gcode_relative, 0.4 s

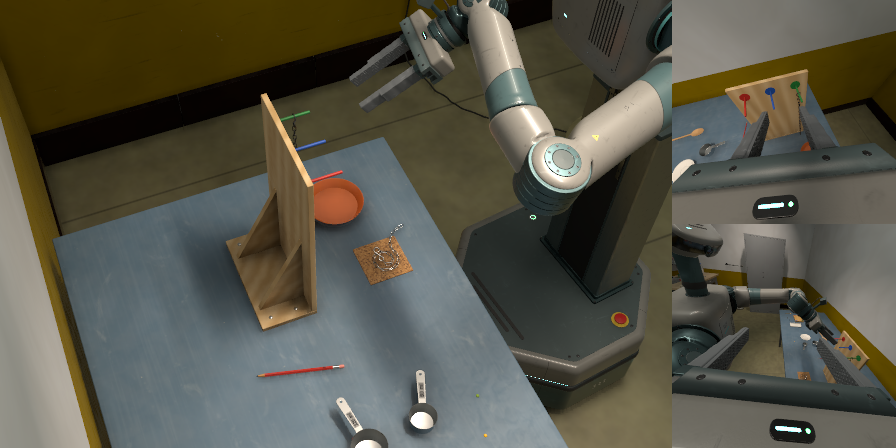R 295 -287 1458, 21 93 -29, 97 -22 -3, 128. L 616 -41 1260, 78 -20 -59, -25 -97 1, 57. Camera 1243 996 2472, -29 -53 -80, -88 48 0

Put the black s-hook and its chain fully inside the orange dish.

T2 G91 G1 X24.8 Y-41.1 Z-31.6 A0.8 B2.0 C5.3 S57.0
